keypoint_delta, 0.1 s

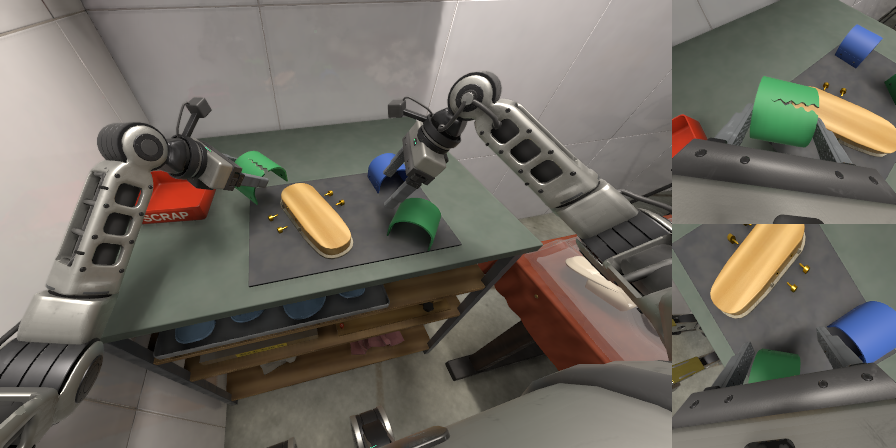R 115 323 408, -43 90 11, 11 -8 99, 88. L -188 308 437, 41 65 64, 77 12 -62, 78. Camera 429, 0 73 68, 100 0 0

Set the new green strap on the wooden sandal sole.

R541504473469492503506493526 L470501501481498523482505492
